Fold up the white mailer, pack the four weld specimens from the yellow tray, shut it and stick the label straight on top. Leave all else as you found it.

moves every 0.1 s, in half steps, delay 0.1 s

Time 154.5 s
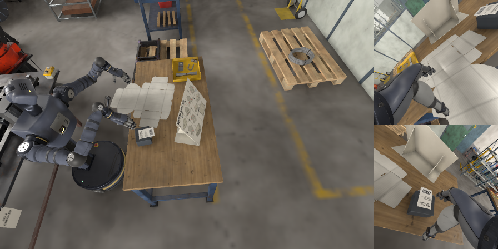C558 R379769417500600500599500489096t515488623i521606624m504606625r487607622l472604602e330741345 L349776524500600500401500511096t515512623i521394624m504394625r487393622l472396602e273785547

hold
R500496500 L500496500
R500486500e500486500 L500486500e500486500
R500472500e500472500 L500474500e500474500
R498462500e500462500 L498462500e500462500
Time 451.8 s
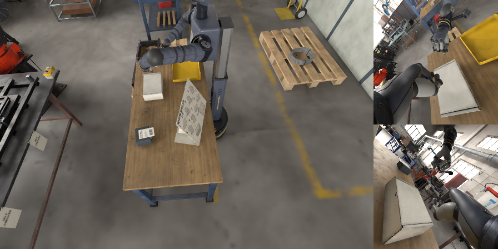C558 R411780575451575456467437429000t535565602i521542564m506540564r490538559l478538554e490740674 L409756529500600500527500404000t534435602i520458564m505460564r490463559l478462554e450660451

R475488491475514528500 L486442497
R477488492477512526500 L494482497
R481492492482510522500
R485494492484510519500
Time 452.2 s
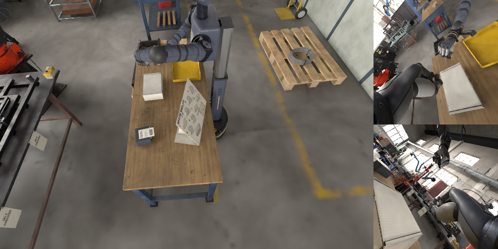C558 R405777574433555450476420445000t535565602i521542564m506540564r490538559l478538554e492747668 L407745529500600500527500404000t534435602i520458564m505460564r490463559l478462554e452658450

R492496495491506511500
hold
R500500500
hold
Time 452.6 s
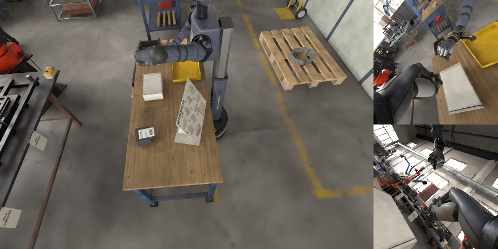C558 R404776573428548450479416450000t535565602i521542564m506540564r490538559l478538554e493749666 L407745529500600500527500404000t534435602i520458564m505460564r490463559l478462554e452658450

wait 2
Rt500499501i500498503
Rt499487512i499493523m499499512
Rt494461523i501512552m499510540r500500502l500500501
Rt484438521i504550559m500541557r500502505
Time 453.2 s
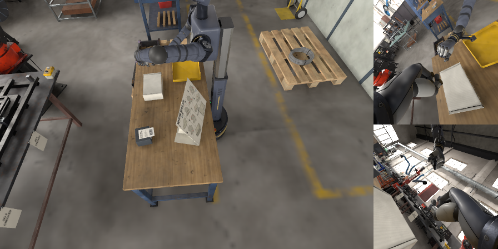C558 R404776573428548450479416450000t535550615i519535587m505538579r490538559l478538555e493749666 L407745529500600500527500404000t534435602i520458564m505460564r490463559l478462554e452658450

Rt482440509i506568538m501564546r500501504l500501504
Rt486460498i502551508m501557521r500501503
Rt493480496i500524496r500500502l501501503
Rm500511499
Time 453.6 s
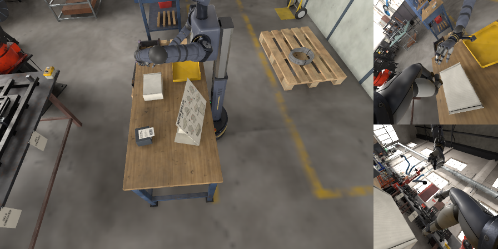C558 R404776573428548450479416450096t516491624i524602625m506603626r490539564l478539558e493749666 L407745529500600500527500404000t534435602i520458564m505460564r490463559l478462554e452658450

Rt499497499r500501501
Rr500501501l500500501
Rr500501501
hold
Re489492505
Re475480514
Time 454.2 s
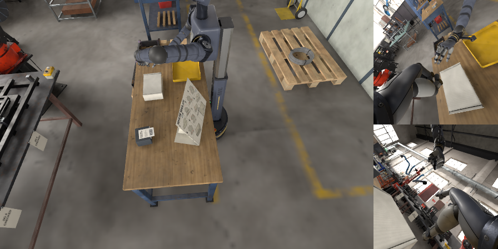C558 R404776573428548450479416450096t515488623i524606624m506606625r490540566l478539560e492749667 L407745529500600500527500404000t534435602i520458564m505460564r490463559l478462554e452658450

Re464474517
Re462472516
Re460470514
Re459468510
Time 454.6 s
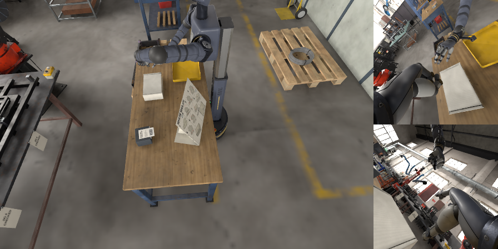C558 R404776573428548450479416450096t515488623i524606624m506606625r490540566l478539560e484743670 L407745529500600500527500404000t534435602i520458564m505460564r490463559l478462554e452658450

Re459468508
Re457468506
Re457468504
Re458468502
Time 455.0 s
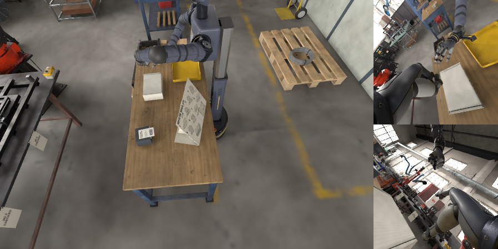C558 R404776573428548450479416450096t515488623i524606624m506606625r490540566l478539560e475735672 L407745529500600500527500404000t534435602i520458564m505460564r490463559l478462554e452658450

Re458468500
Re458468498
Re456468494
Re457468492
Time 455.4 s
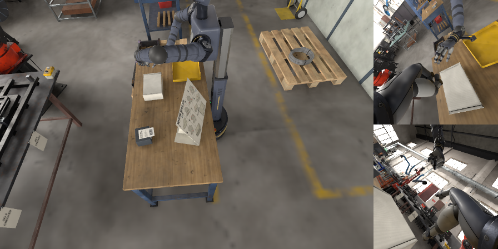C558 R404776573428548450479416450096t515488623i524606624m506606625r490540566l478539560e466728672 L407745529500600500527500404000t534435602i520458564m505460564r490463559l478462554e452658450

Re457468488
Re455468483
Re454466481
Re458470480
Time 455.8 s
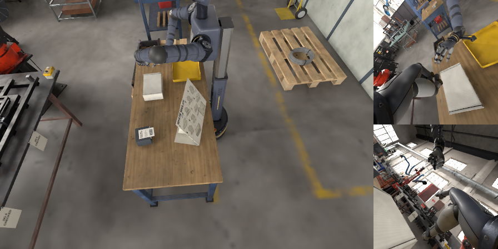C558 R404776573428548450479416450096t515488623i524606624m506606625r490540566l478539560e456721668 L407745529500600500527500404000t534435602i520458564m505460564r490463559l478462554e452658450

hold
hold
hold
hold
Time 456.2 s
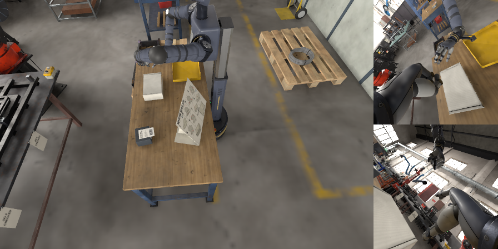C558 R404776573428548450479416450096t515488623i524606624m506606625r490540566l478539560e453719667 L407745529500600500527500404000t534435602i520458564m505460564r490463559l478462554e452658450

hold
B500500503
B500500513
B500500530
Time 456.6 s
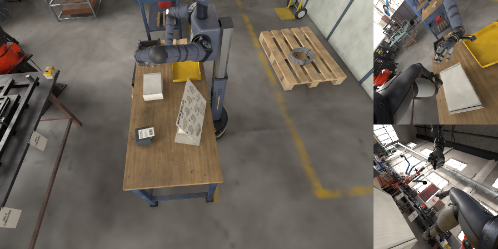C558 R403776572428548449479416450096t515488623i524606624m506606625r490540566l478539560e451719666 L407745528500600500527500404000t534435602i520458564m505460564r490463559l478462554e454658449

R500498496 L502500496 B500500547
B500500558
B500500564
R500500498 B500500565
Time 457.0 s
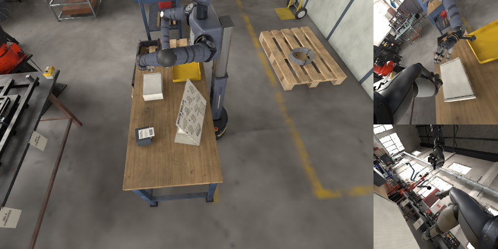C558 R402776554437548439487416447096t515488623i524606624m506606625r490540566l478539560e434719652 L413746511500600500541500409000t534435602i520458564m505460564r490463559l478462554e472658438

R500500500 L500500500500498500500 B500500561
B500500551
B500500537
R500500504 L500498504 B500500520
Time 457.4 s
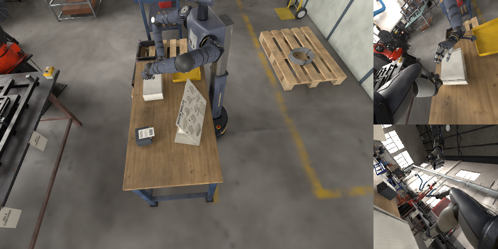C558 R404776534447548430496416446096t515488623i524606624m506606625r490540566l478539560e422719639 L421746493500600500556500417000t534435602i520458564m505460564r490463559l478462554e488658432

hold
L497500506500502500500
R500500504
hold
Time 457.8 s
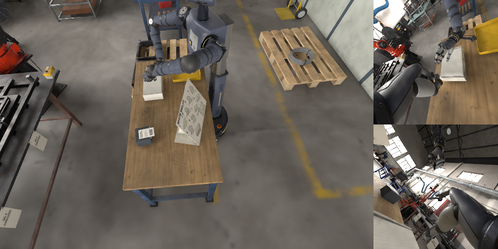C558 R405776530450548428498416446096t515488623i524606624m506606625r490540566l478539560e419719635 L423745490500600500558500419000t534435602i520458564m505460564r490463559l478462554e493658431

hold
hold
hold
hold
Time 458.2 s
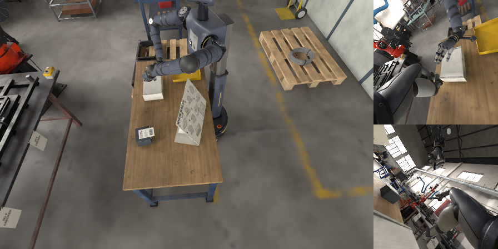C558 R405776530449548428498416446096t515488623i524606624m506606625r490540566l478539560e419719636 L423746490500600500558500419000t534435602i520458564m505460564r490463559l478462554e492658431

hold
R500498500 L500498500
Re499504506 Le504506500
Re501508510 Le508510501
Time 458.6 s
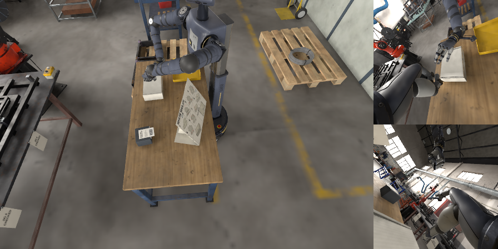C558 R405776530449548428497416446096t515488623i524606624m506606625r490540566l478539560e419719636 L423745490500600500558500419000t534435602i520458564m505460564r490463559l478462554e492658431

Re501512512 Le510514501
Re501512514 Le512516501
Re500516516 Le514520499
Re502518516 Le514522499
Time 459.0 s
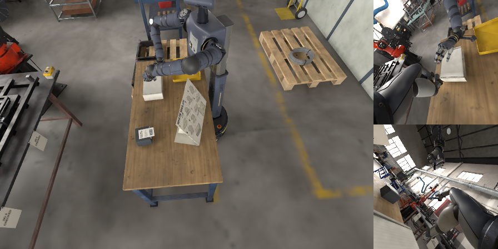C558 R405776530449548428497416446096t515488623i524606624m506606625r490540566l478539560e419722639 L423746490500600500558500419000t534435602i520458564m505460564r490463559l478462554e495662431

R500498500e502518516 Le514524501
Re502518516 Le514524501
Re504518517 Le514524501
Re503518514 Le512524501
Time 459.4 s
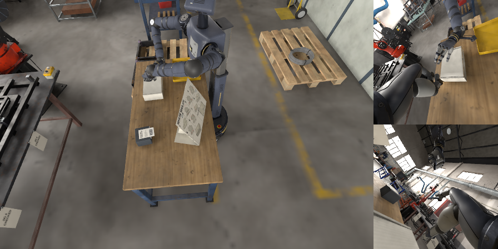C558 R405776530449548428497416446096t515488623i524606624m506606625r490540566l478539560e420725642 L423745490500600500558500419000t534435602i520458564m505460564r490463559l478462554e497666432

R500500500e503516512 Le510522501
Re503514508 Le508518503
hold
R500502500e502508504 L500502500e502508500
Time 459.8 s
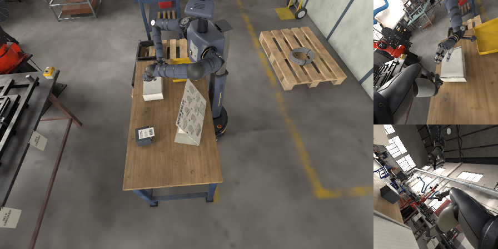C558 R405775530449548428498416446096t515488623i524606624m506606625r490540566l478539560e420729644 L423745490500600500558500419000t534435602i520458564m505460564r490463559l478462554e500671432

hold
hold
hold
hold
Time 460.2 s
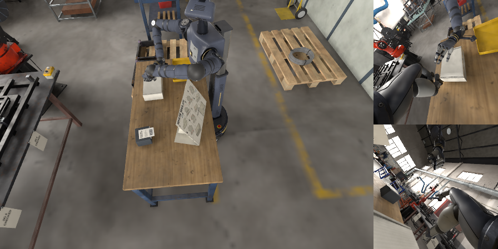C558 R405776530449548428498416446096t515488623i524606624m506606625r490540566l478539560e421730645 L423745490500600500558500419000t534435602i520458564m505460564r490463559l478462554e500672432

L500500500
R500500500
R500498500e502506504 L500498500e504508502
Re503512508 Le508514503
Re505514511 Le508520503
Re505516513 Le510522503
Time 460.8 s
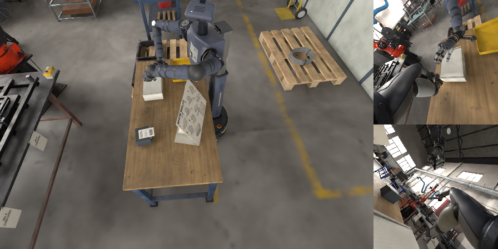C558 R405776530449548428497416446096t515488623i524606624m506606625r490540566l478539560e421732646 L423745490500600500558500419000t534435602i520458564m505460564r490463559l478462554e501674432

Re507520513 Le510524503
Re507520513 Le510526503
Re507520513 Le510526505
Re507522513 L500500500e508526505
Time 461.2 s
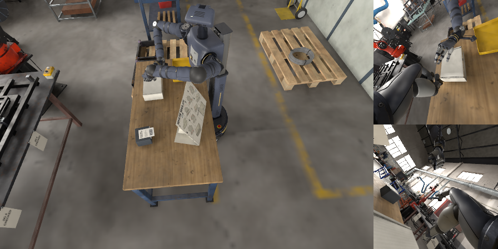C558 R405776530449548428497416446096t515488623i524606624m506606625r490540566l478539560e422735648 L423745490500600500558500419000t534435602i520458564m505460564r490463559l478462554e503679433

Re505520511 Le508524505
R500500500e505516509 Le506522503
Re503514506 L500502500e504518502
R502502500 Le502510502
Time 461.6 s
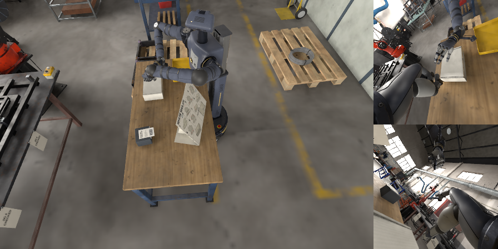C558 R405775530449548428497416446096t515488623i524606624m506606625r490540566l478539560e424740651 L423745490500600500558500419000t534435602i520458564m505460564r490463559l478462554e505685434

hold
R500500500
hold
hold
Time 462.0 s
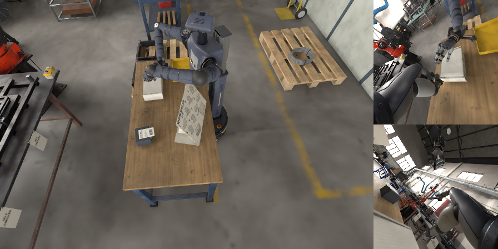C558 R405776530449548428498416446096t515488623i524606624m506606625r490540566l478539560e424741651 L423745490500600500558500419000t534435602i520458564m505460564r490463559l478462554e505685434

R507502469t500502501i500498501m500497500
R515504435t500505501i500496501m500495500
R518506423i500496501m500495500
R520504424t500506501i500494500m500494500
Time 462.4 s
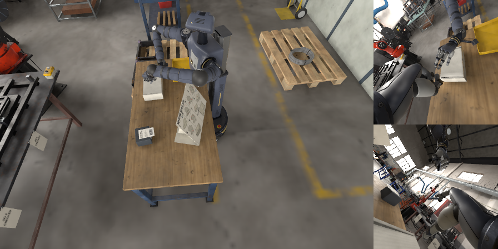C558 R407776519450548428497416446096t515491624i524602625m506602625r490540566l478539560e416743640 L423746490500600500558500419000t534435602i520458564m505460564r490463559l478462554e505685434

R520502426t500507502i500497501m500497501e462514416
R519504428t500518503i499492502m500492501r500501498l501501498e466510414
R519504428t500502500i500496500m500496500r500500501l501500500e474514415
R518502425i500499499m500496499r500500501e480514416
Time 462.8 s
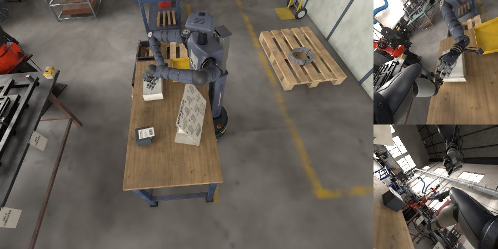C558 R411777502449548428498416446074t515505627i523594627m506595626r490540565l479539559e409746621 L423746490500600500558500419000t534435602i520458564m505460564r490463559l478462554e505685434

R518504425t500493497i500502498m500498499l500500501e486516416
R520504426t500500499i500498499m500495500e490514417
R519504428t500503500i500496500e496514417
R519502428t500505500i500494500m500495500e500512422
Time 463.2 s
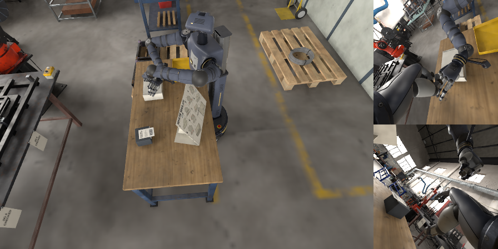C558 R415778486449548428497416446077t515500624i523593625m506590625r490540566l479539560e407749603 L423746490500600500558500419000t534435602i520458564m505460564r490463559l478462554e505685434

R520504426t500505500i500494500e504512422
R518502425t500504500i500495500m501495500e507512426
R517502427t500504500i500495500e511510429
R519504428t500504500i500495500m500495500e515510427
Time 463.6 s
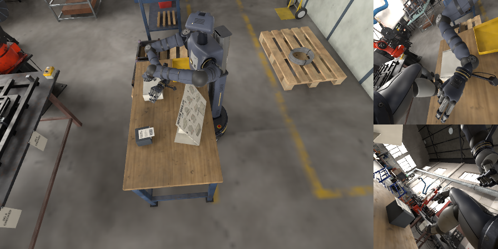C558 R419779469449548428497416446066t515505624i523587625m507585625r490540566l479539560e408752586 L423746490500600500558500419000t534435602i520458564m505460564r490463559l478462554e505685434

R519504428t500504500i500495500m500496500e519510428
R519504428t500504500i500495500m500495500e523510430
R519502428t500504500i500495500m500496500e527510430
R519504428t500508500i500495500m500495500e529510435
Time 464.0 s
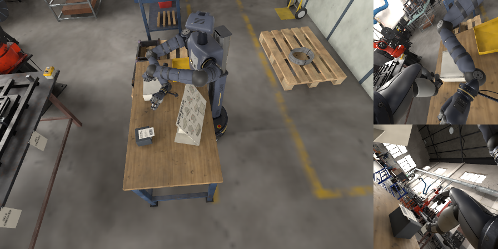C558 R423780453449548428497416446055t515510624i523580625m506580625r490540566l479539560e413754570 L423746490500600500558500419000t534435602i520458564m505460564r490463559l478462554e505685434

R517506429t500504500i500495500m500496500e534522439
R515512433t500504500i500495500m500495500e539540452
R510528443498500500500t500504500i500496500m500496500e544560464
R504546456t500504500i500495500m500495500e547574477
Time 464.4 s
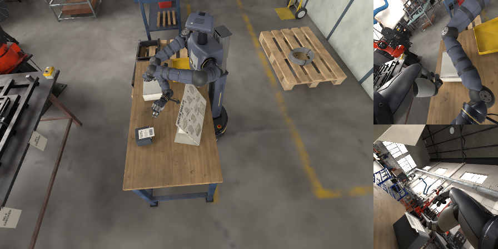C558 R426783438449548428497416446044t515515624i523574625m506574625r490540566l479539560e421762559 L423746490500600500558500419000t534435602i520458564m505460564r490463559l478462554e505685434

R497570470t500504500i500496500m500496500e553586491
R490584481t500505500i500496500m500496500e558586500
R487570489t500505500m500498500e550568501
R491544491t500505500e534542499
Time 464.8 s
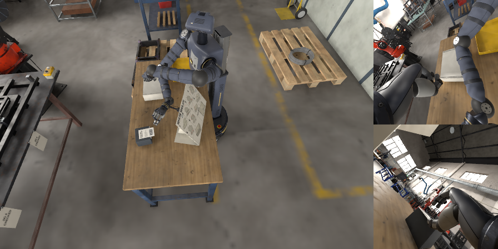C558 R424798432449548428497416446033t515521625i523569625m506570625r490540566l479539560e433779558 L423746490500600500558500419000t534435602i520458564m505460564r490463559l478462554e505685434

R494520495t500506499i500497499m500497499r500500499l500500499e516520500
R498506500t500502500i501500500m500499500r499500500l501500500
Ri500501500m500501500r499500500l501500500
Rm500502501r500500501
hold
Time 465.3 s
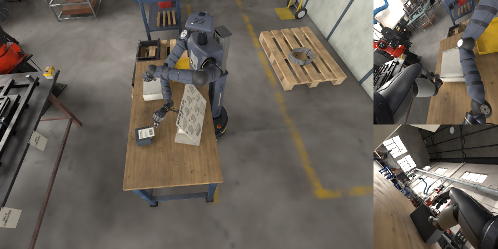C558 R423801432449547428497416446030t515524624i523569625m506570625r490540566l479539560e435782557 L423746490500600500558500419000t534435602i520458564m505460564r490463559l478462554e505686434

hold
R489502489t500504499i500499500m500498499
R478504476t501512497i500496499m500494498r500500498l500500498
R477504474t500503500i501500500m500499500r500500499l499500500
R480502478t501511498i500495499m500495499r500500498l500500499
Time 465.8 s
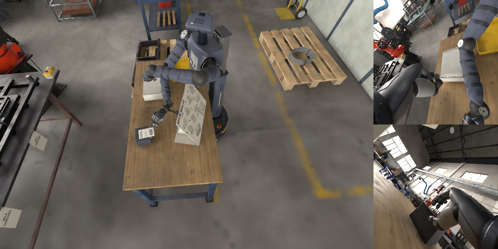C558 R420802428449547428497416447021t516531623i523567625m506566624r490540565l479539559e437780553 L423746490500600500558500419000t534435602i520458564m505460564r490463559l478462554e505686434

R482500480t499497502i500499501m500499501r500500501l500500501
R484498482i500497501m500498501
R489500489t500507498i499496499m500496499r500501500l501500500
Rt500498500i500499500m500499500r500500501
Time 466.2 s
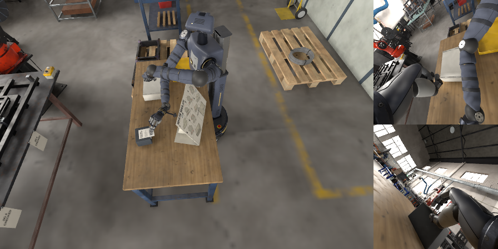C558 R416802424449547428497416446019t515531624i524565626m506565625r490540566l478539560e439778549 L423746490500600500558500419000t534435602i520458564m505460564r490463559l478462554e505686434

hold
Rt500496501i501499501m500499501r500500501
Rt500505499i500499499m500498499r500500499
Rt500501500i500497500m500498500r500500499l500500501
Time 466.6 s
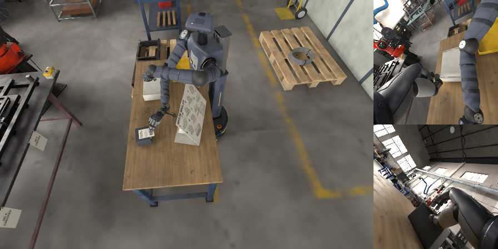C558 R416802424449547428497416446017t515531624i524563625m506563625r490540566l479539559e439778549 L423746490500600500558500419000t534435602i520458564m505460564r490463559l478462554e505686434

Rt500507498i499496499m500496499r500500499l500500499
Rt500500501i500499501m500498501r500500501l500500501
Rt500504499i500498499m500498499r500501500l500499500
Rt502516494i499492497m499493496r500501498l500500498
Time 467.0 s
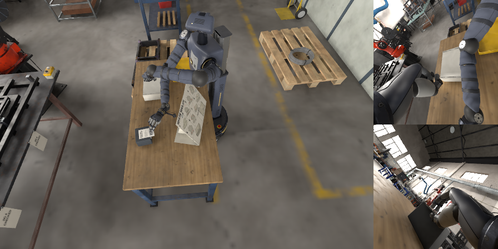C558 R416802424449547428497416446009t515536623i523560625m506559625r490540566l479539559e439778549 L423746490500600500558500419000t534435602i520458564m505460564r490463559l478462554e505686434

Rt500502500i500498500m500498500r500500499l500500499
Rt501510497i499495499m500495499r500500498l500501499
Rt502517493i498490497m500492497r500500497l500501498
Rt502516493i499492497l501501497
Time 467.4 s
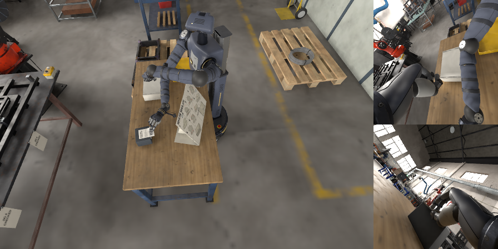C558 R416802424449547428497416446001t516541622i523557624m506556624r490540565l479539558e439778549 L423746490500600500558500419000t534435602i520458564m505460564r490463559l478462554e505686434

Rt503522489i498488495m499490495r500500497
Rt503521489m499491495r500500497l501501498
Rt504529482i497483492m499487492l500500498
Rt505531481m499486492r500500497l500500498
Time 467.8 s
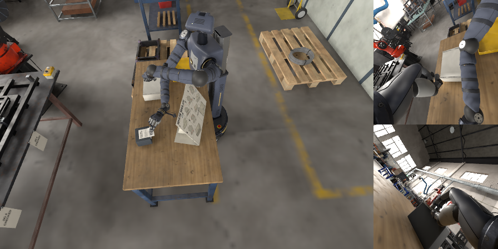C558 R416802424449547428497415447000t516543622i522557624m506554623r490541560l479541555e439778549 L423746490500600500558500419000t534435602i520458564m505460564r490463559l478462554e505686434

R502496502t505533480i497480491m497483491l500500498
R508492505i498480491r500501498l500501498
R515482514502500500500r499501498
R524470522l500501499
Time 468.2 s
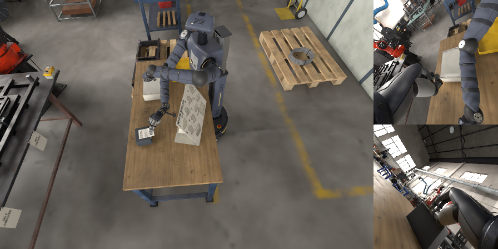C558 R417800425449547428497415447000t518544621i523555624m507552623r490541558l479541552e437778551 L423746489500600500558500419000t534435602i520458564m505460564r490463559l478462554e505686434

R521464526t501530482i498483492m498486492r500501499l500501499e475500528
R522462524t499522488i499485493m498490494r500501499l500501499e475494526
R522460522t499520490i499486494m499492495
R520458520t499519490r500501499
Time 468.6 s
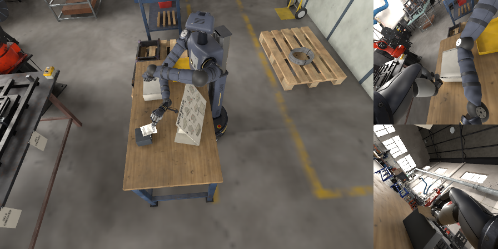C558 R422792430449548428497416446000t518546621i522555624m506552623r490542556l478542551e432778557 L423746490500600500558500419000t534435602i520458564m505460564r490463559l478462554e505685434

R516452518
R513446515
R511442513
R511440511
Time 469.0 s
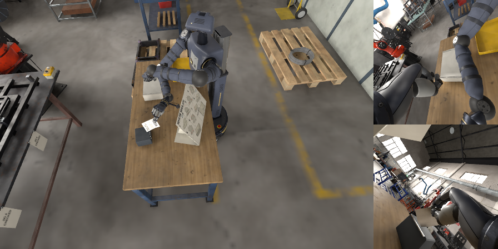C558 R425781434449548428497416446000t518546621i523555624m507552623r490543556l478542551e428775560 L423746490500600500558500419000t534435602i520458564m505460564r490463559l478462554e505685434

R509454509
R504480504t498519490
hold
R500500500
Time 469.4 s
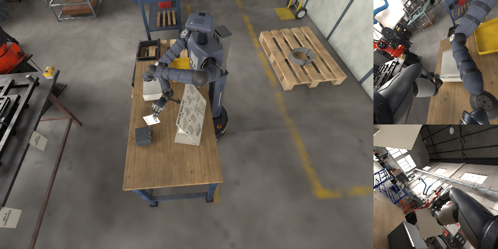C558 R427774435449548428497416446000t518546621i523555624m507552623r490543556l478542551e426772560 L423746490500600500558500419000t534435602i520458564m505460564r490463559l478462554e505685434

hold
R498500522500498502500
R494500562503496508500t497518491
R491500592505496513500
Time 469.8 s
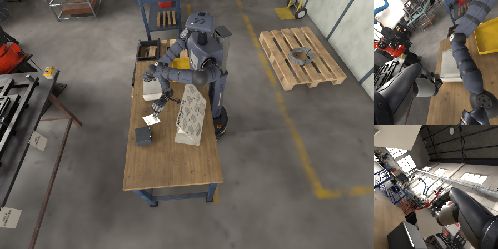C558 R426774439449547428499416446000t518546621i523555624m507552623r490543556l478542551e423772566 L423746489500600500558500419000t534435602i520458564m505460564r490463559l478462554e505685434

R488500599505494513500t497520490i497485493m498490495
R488500597505494513500t498524486i497483491m498488493
R490500596505494513500t500528483i497480490m498486492
R490500596505494513500t501529482i498479489m500486491
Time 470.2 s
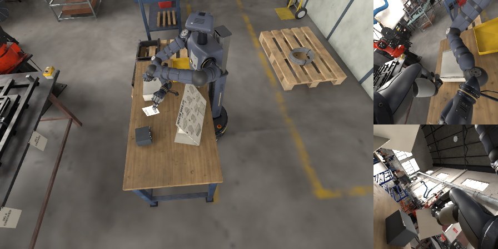C558 R424774460448545428509419443000t516546621i521555624m504552623r490543556l478542551e415771587 L423746490500600500558500419000t534435602i520458564m505460564r490463559l478462554e505685434

R490500598505494513500i498478489m500485491
R490500598505494513500t500527483i496481490m498484490 L496506500500504500500
R488500597505496513500 L488520497500512500500
R488504597505494513500 L479538490500522500500
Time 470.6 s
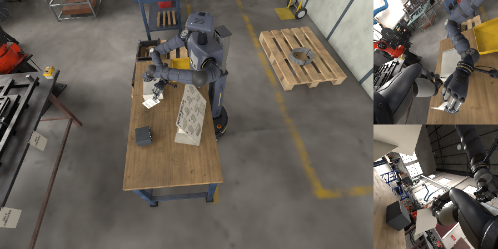C558 R422774482447542427520422440000t516548620i524554624m505552623r490543556l478542551e413766609 L422747490500600500556500417000t534435602i520458564m505460564r490463559l478462554e503687433

R488506595505494513500 L471556487500532500500
R488508595505494513500 L467572493500534500500
R488508597505494513500t501526485i494482491m499483490 L467586507500532500500
R490508598505494513500 L471594525500524500500
